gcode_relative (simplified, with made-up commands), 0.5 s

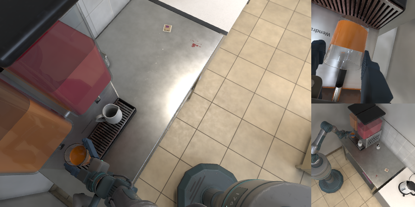R 742 199 155, 90 15 -41, -15 99 2, 87. Camera 466 51 842, 19 -29 -94, -85 -53 -1

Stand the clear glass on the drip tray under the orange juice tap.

G91 G1 X3.3 Y-0.3 Z-39.2 A0.0 B0.0 C0.0 S69.9
